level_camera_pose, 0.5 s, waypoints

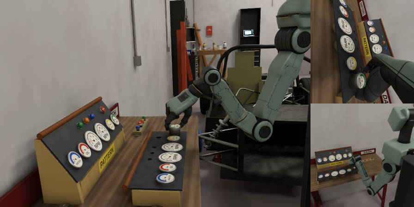R 67 356 1095, -21 88 42, -89 0 -45, 30, tips 19 23 149, 19 90 150, 8 54 75, -13 52 68. Base. Camera 450, -1 23 97, 100 5 0
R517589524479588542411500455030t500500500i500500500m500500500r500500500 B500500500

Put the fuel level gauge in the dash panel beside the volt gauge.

R517592524479588542411500455015t501516497i503484498
